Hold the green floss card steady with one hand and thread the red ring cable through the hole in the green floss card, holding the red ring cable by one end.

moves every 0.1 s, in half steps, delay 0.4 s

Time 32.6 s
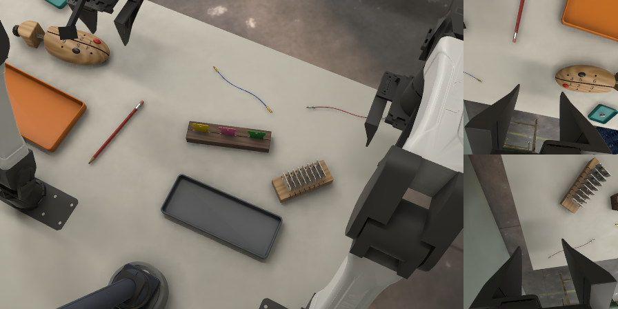C567 R560675322498600500412498547075 L430676390502600499411502545075

hold
R497506511501506497500 L514500488502508495500
R494514531501516497500 L538500466507522487500
R489522547502526495500 L559498448511532478500
R486530559503534494500 L577488436516542471500
R486536567503538494500 L586476440522542465500
R487534566503540494500 L585474450523540463500
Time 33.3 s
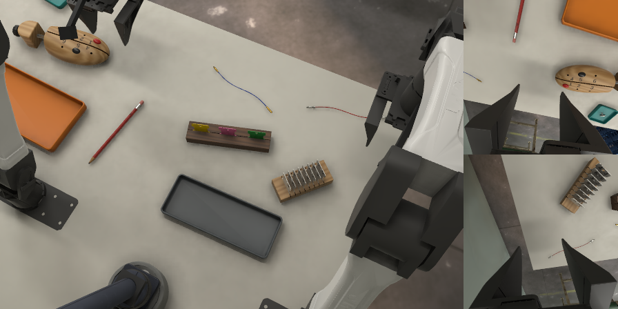C567 R560675323498600500412498548075 L432677389502600499405503531075

R488532563503540494500 L581480452522538465500
R487530561503540494500 L579488453517538468500
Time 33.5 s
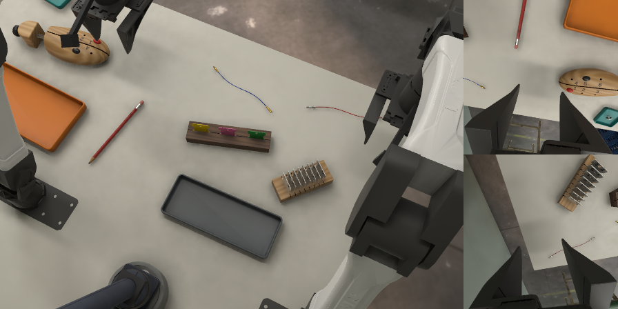C567 R558676325498600500415498553075 L434679384504600499416504554075

R486528559503540494500 L579492453515540469500
R485528558504538495500 L579492453515538469500
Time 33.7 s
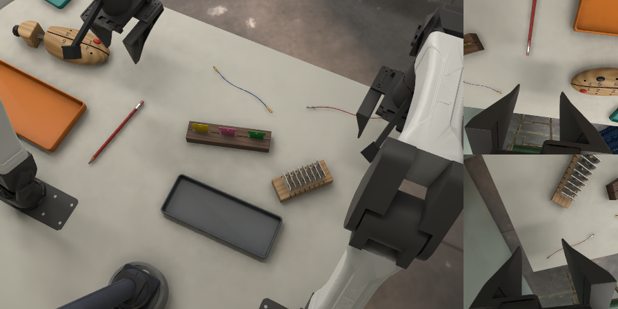C567 R557678328498600500419499559075 L440677379512599503422507562075

R487526557504538495500 L577492452515538469500
R486526555504538495500 L573488450515538469500
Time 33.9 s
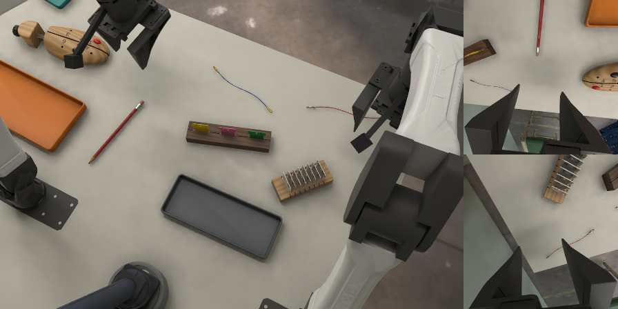C567 R555680332499600501425499566075 L444676375518598505428509569075

R486526555503538496500 L571488451515538469500
R485528553503538496500 L570488453516536471500
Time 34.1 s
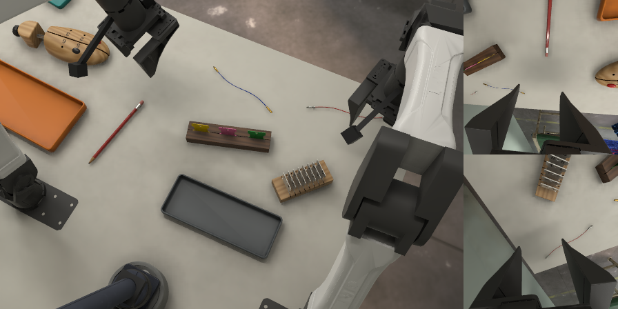C567 R554681334499600501431499572075 L449676371523597505435511575075

R485528553502536495500 L570490453514536472500
R486530550502536495500 L569490454514536472500
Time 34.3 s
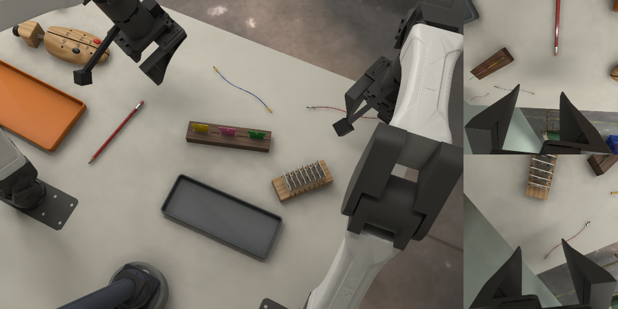C567 R552682337499600501436499577075 L454677367528596505442512581075

R486528550502534495500 L566490453514534472500
R486526550503534496500 L564488454514534470500
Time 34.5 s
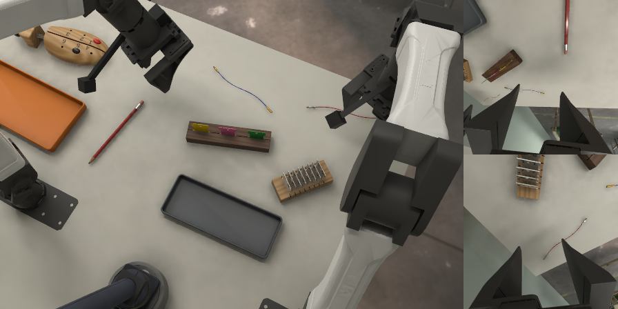C567 R551684340499600501442499581075 L458677363533594505450513586075

R488524550504534495500 L561486454512534471500
R490524549504534495490 L561484456512534471490
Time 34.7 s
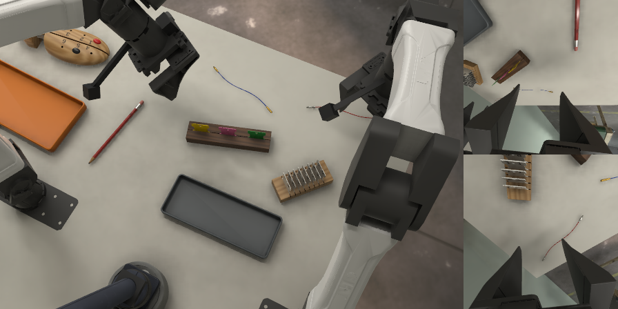C567 R549685342499600501448499585075 L462677360538592505458513590075

R491524548503534496500 L559486457513534473500
R491524548503534496492 L557488458513534473485
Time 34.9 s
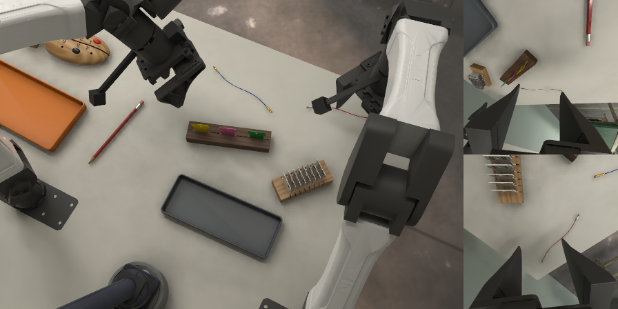C567 R548686344500600501454499589075 L466677356542591504465512593075

R493526547502532495500 L557490458513534473500
R490526541502532495492 L555492459513534473492
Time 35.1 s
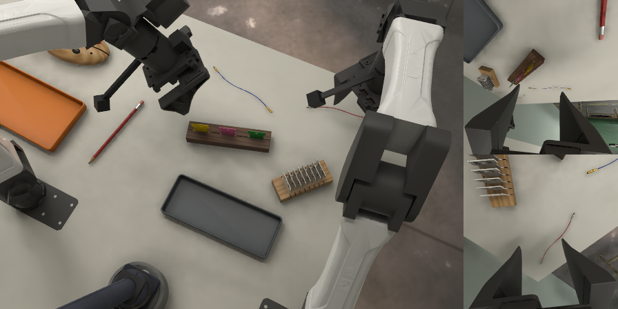C567 R547687346500600501460499592065 L470677353547588502472512595071

R489526542502530495500 L554496460511532474500
R489524542503530496492 L552502461510532476491
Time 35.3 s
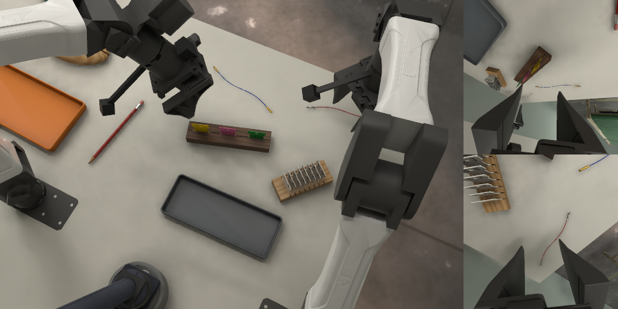C567 R546688349500600502467498594057 L473677350550586501480511597056

R491524543503530496500 L552508461510532476500
R493524542503530496491 L550512462509532479492
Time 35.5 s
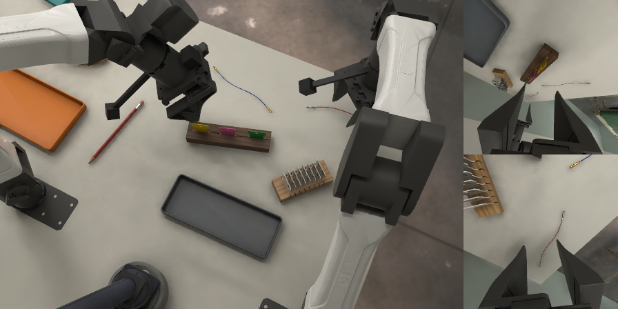C567 R545689351500600501473499596049 L476678347554584499487510599048

R495524541503528496500 L549520460508532482500
R494524540503528496494 L547526461507530483493
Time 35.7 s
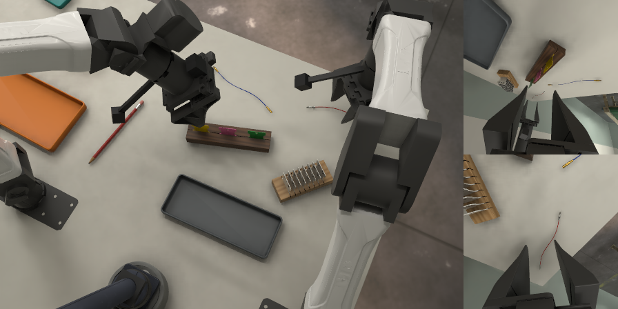C567 R544690352500600501479499598041 L479679344556582497494508599039

R493522538503526496500 L544532463506530486500
R494522535503524496500 L538540466505528488500
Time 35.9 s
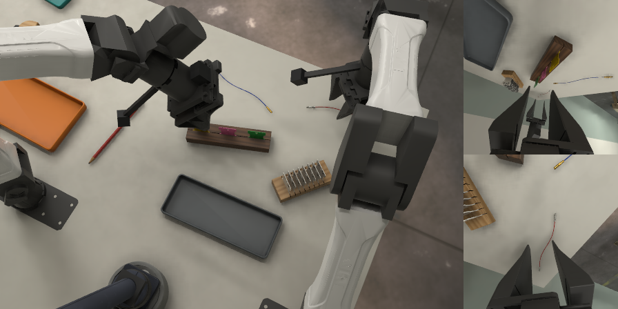C567 R543691354500600501485499599032 L482679342559580495501506600031

R496520531503520496500 L528538472
hold
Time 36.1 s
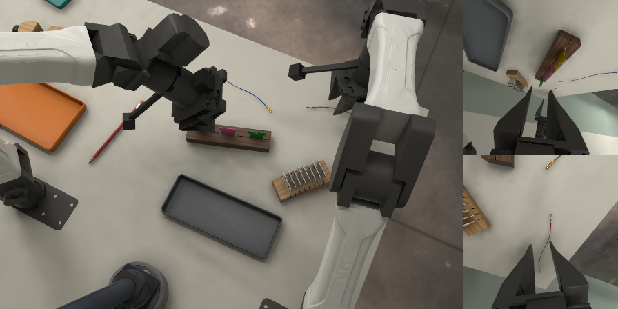C567 R542691356500600501491499600026 L485679339562578493507504600024

L515520485
L510514490501510497500
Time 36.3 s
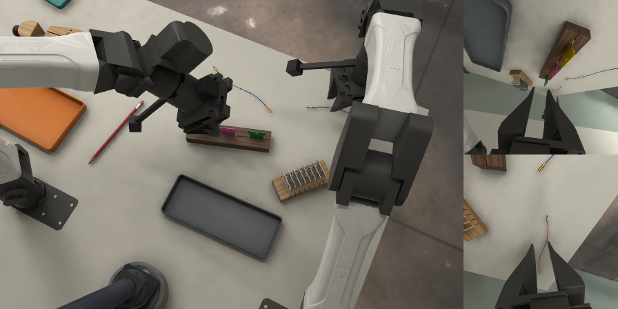C567 R541692357500600501496499600026 L487681337564576490513502599024

hold
hold
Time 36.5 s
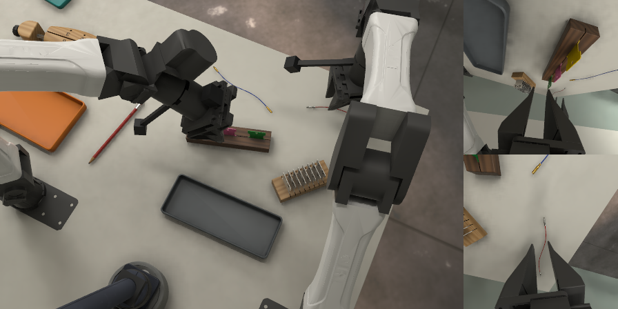C567 R541692358500600501500499600026 L488683336564576488516501599024

R504518516502504495496 L508516494498506501500
R501536511498510496500 L523512513501504497500
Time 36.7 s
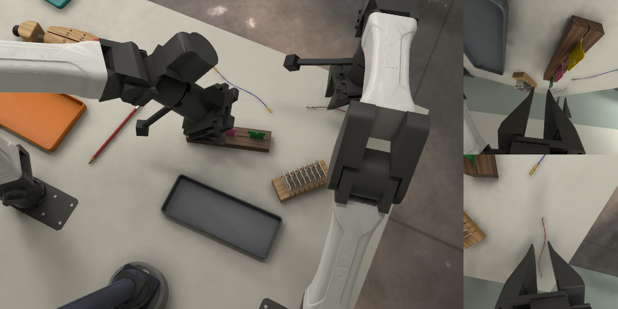C567 R541693358500600501501499600026 L489683336565575488517501599024

R498556505492518498497 L540510533502502495500
R498568505490524498500 L549510544503502494500
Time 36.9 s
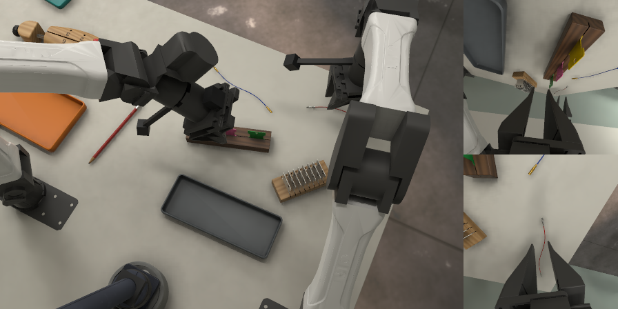C567 R541693358500600501501499600026 L489683336565575488518500598024

R497578504487526498497 L556506549
R498576501490524498500 L553504544505502488500
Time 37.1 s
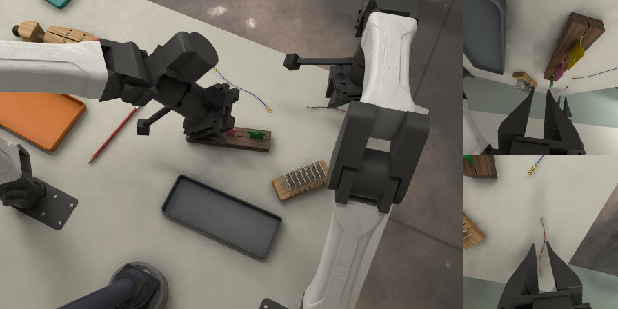C567 R541693359500600501502499600022 L489683336565575488518500598024

R499566503 L548510531
R500554504 L542516516503502494500
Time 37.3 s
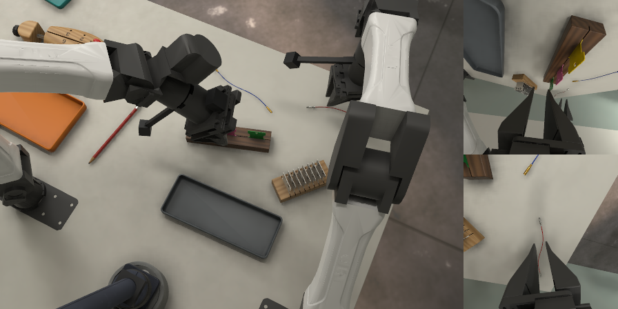C567 R541694359500600502506498600019 L491686337564576487518501598024

R501548506498508496500 L540518508504498495496
R501546506 L540516506
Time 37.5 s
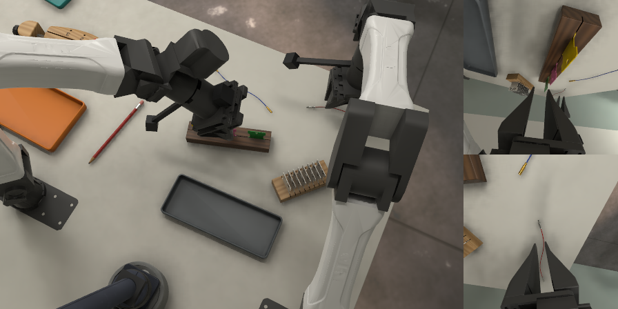C567 R541698359500600499512501599016 L494686341565575489517500598024

R499548503 L540514506
R498548501 L541514505
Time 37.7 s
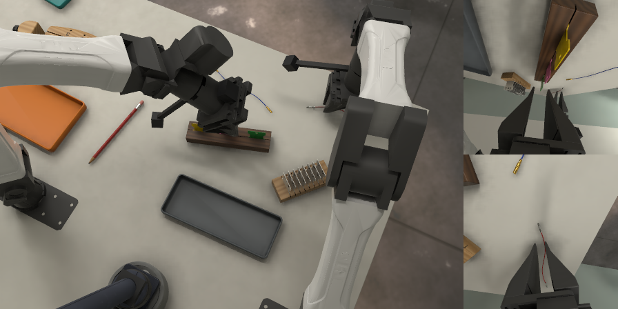C567 R540701359500600498515502599016 L495688342565575489517499598024

R499546498 L541514501
R499548498 L537510501
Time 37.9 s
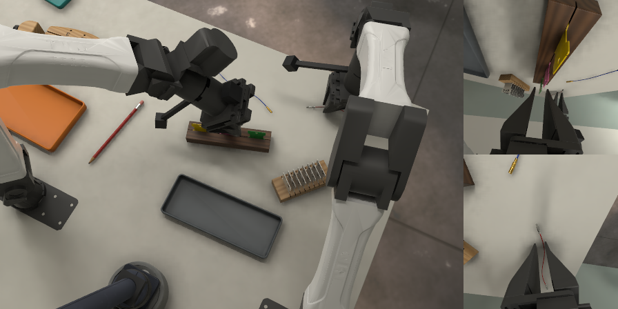C567 R541701360500600499516501599016 L497689342565575489517499599020

hold
hold
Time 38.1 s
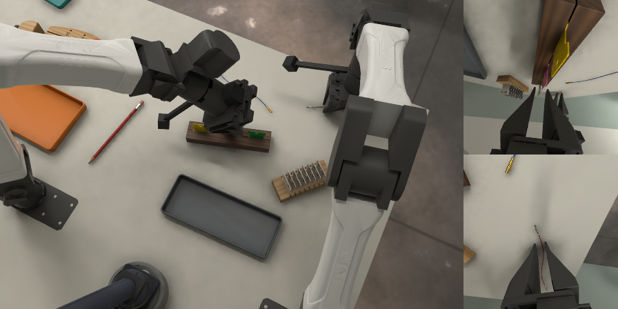C567 R541702360500600499517501599016 L498691343565575490517499599020

hold
R499546498494502497484 L523496506503498496480
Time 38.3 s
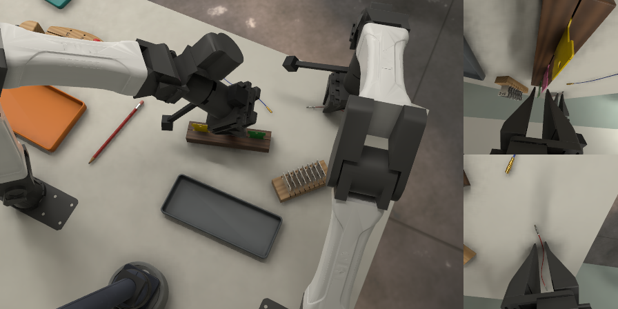C567 R541702360500600499517501599015 L499692342565575490517499599020

hold
L521498505
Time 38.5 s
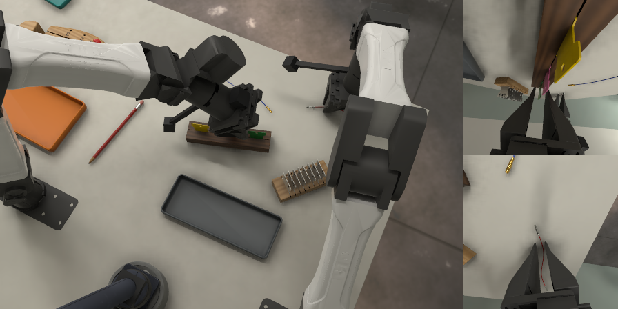C567 R541702360500600499517501599015 L500692342565575490517498599020

hold
R496540493492500498500 L513502502
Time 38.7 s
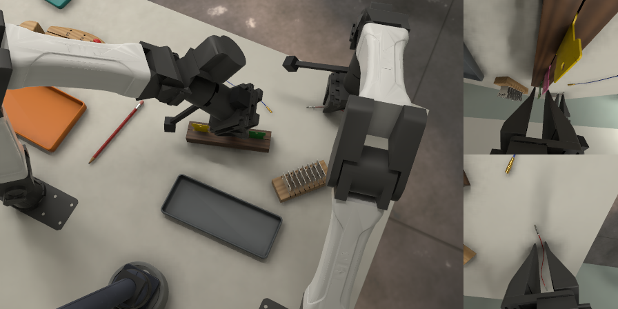C567 R541702360500600500517500599011 L500692342565575490517498599020

R491510496496496500500 L505500502
R485474497499490503500 L497500499500500500500
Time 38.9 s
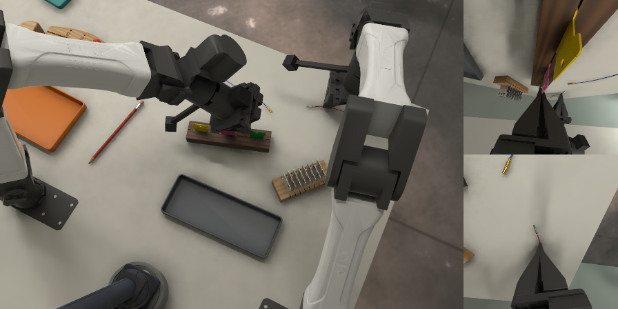C567 R541702361500600500517500599000 L500692342566575490517498599000

R477440499504484503500 L495498498
R472408499507480505500
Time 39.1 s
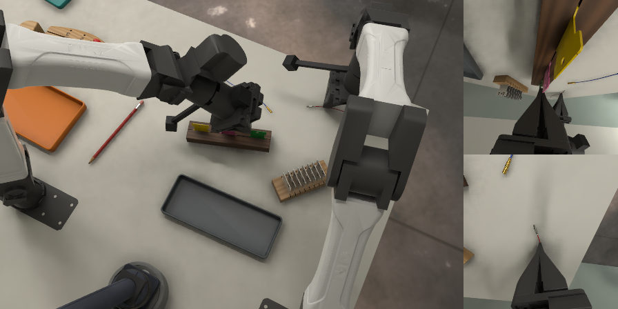C567 R541702361500600500517500599000 L500692342566575490517498599000

R470386503514476504500
R469378501517476507500
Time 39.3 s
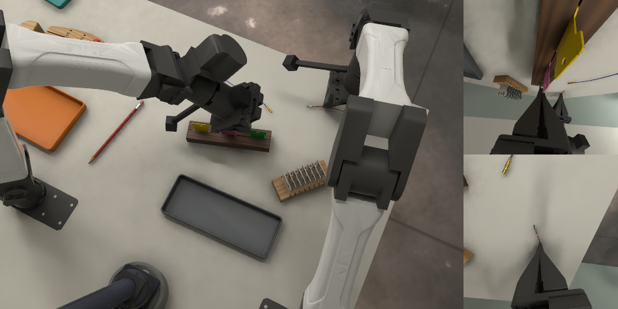C567 R541702361500600500517500599000 L500692342566575490517498599000

R467386497519474506500
R467400497522472507500
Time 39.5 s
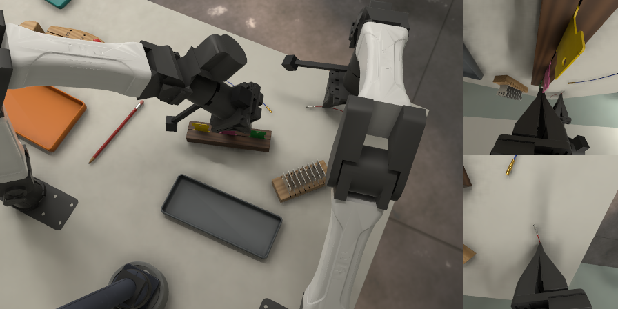C567 R540699360500600500514500599000 L500692342566575490517498599000

R464420496522468507500
R462440497522464507500
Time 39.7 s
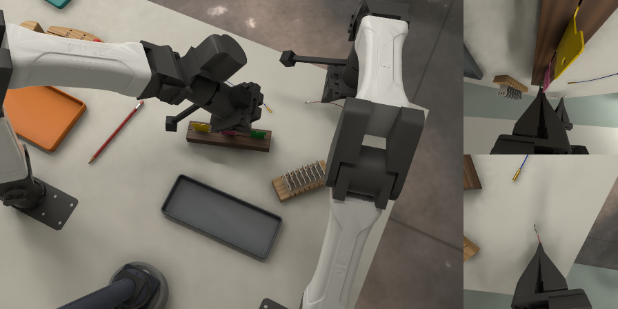C567 R538694361499600502509498600000 L500692342566575490517498598000

R461456496522460507500
R459468495522456507500
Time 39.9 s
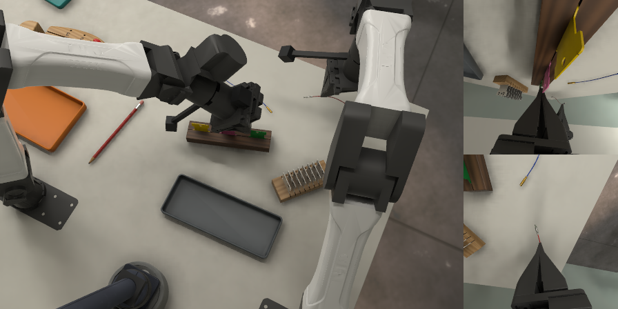C567 R537688361498600506504494600000 L500692342566575490517498598000

R458472502524452507500
R458470511529448507500
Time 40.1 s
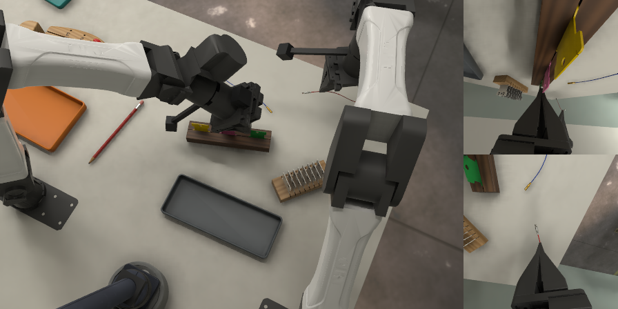C567 R536684361497599510498490600000 L500692342566575490517498598000

R457466516533446507500
R455464517536444508500
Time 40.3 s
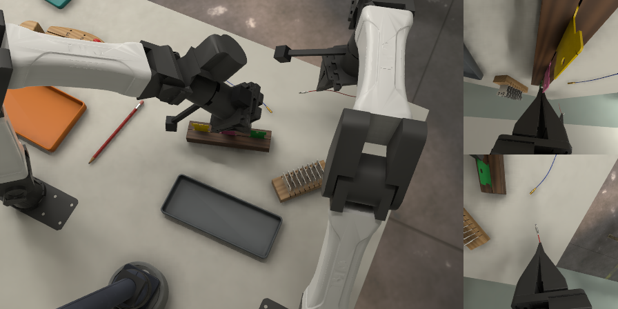C567 R533683360495599511490488599000 L500692342566575490517498598000

R452462517537440510500
R452460517539438509500
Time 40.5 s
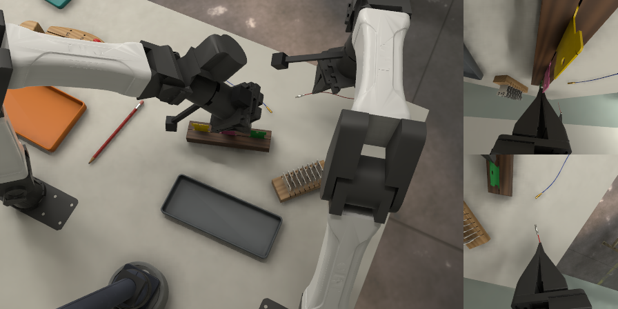C567 R531683359492599513481486597000 L500692342566575490517498598000

R452462517539438509500
R453464514539438509500
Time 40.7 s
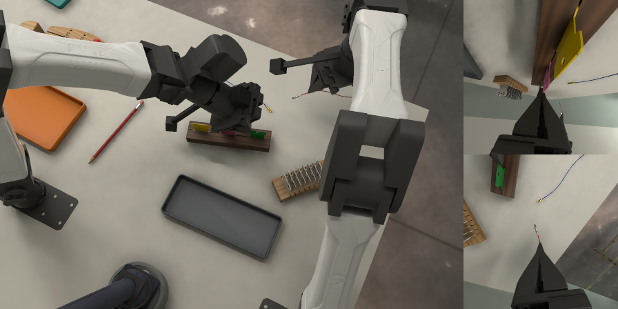C567 R529683360489598517471480594000 L500692342566575490517498598000

R453470514537438510500
R453476514535438511500
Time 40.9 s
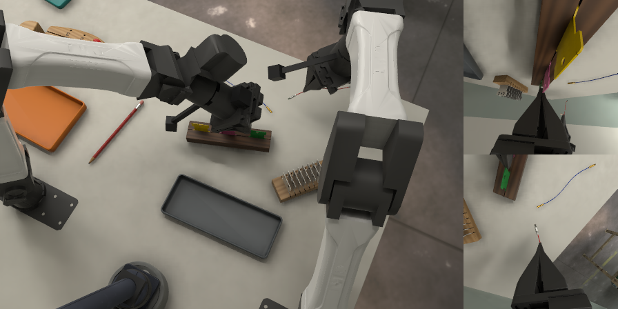C567 R526682360484597521460474588000 L500692342566575490517498598000

R454480516535438511500
R454484516535438511500
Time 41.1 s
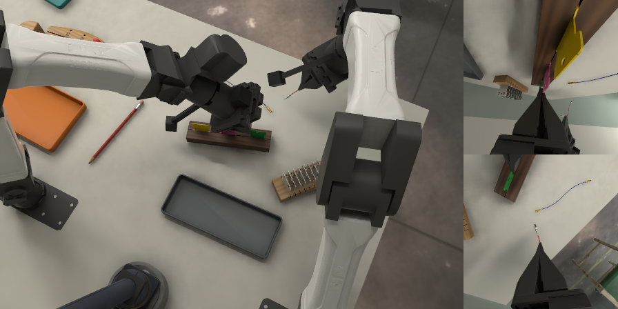C567 R524682361480595524450469581000 L500692342566575490517498598000

R456488519534440509500
R457492521532442510500
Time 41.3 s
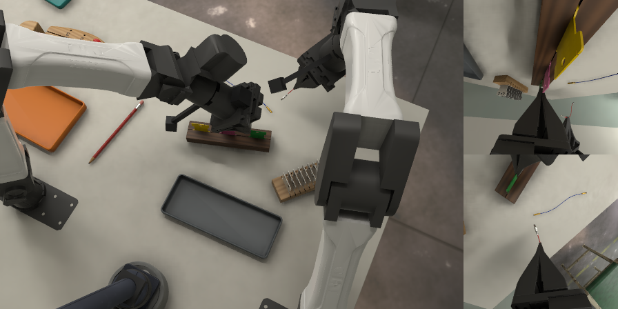C567 R521681362474593527441463572000 L500692342566575490517498598000

R458496520530444509500
R461500521530448509500
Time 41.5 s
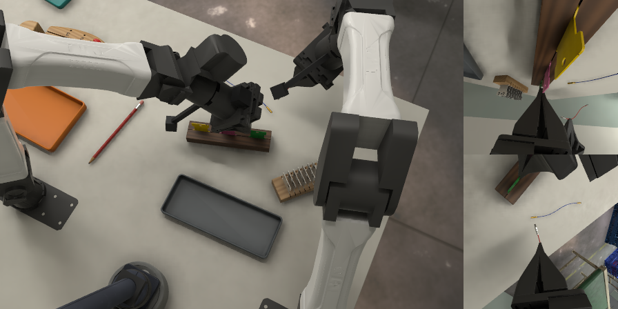C567 R519680362469591529433458561000 L500692342566575490517498598000

R463508515525452509500
R465514507521456509500
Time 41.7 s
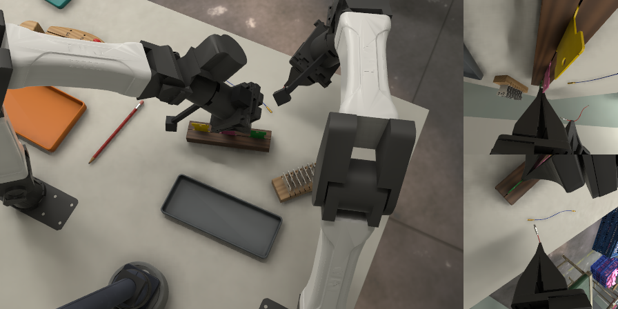C567 R516680362464588530427453550000 L500692342566575490517498598000

R466514500518460508500
R470510495515464508500
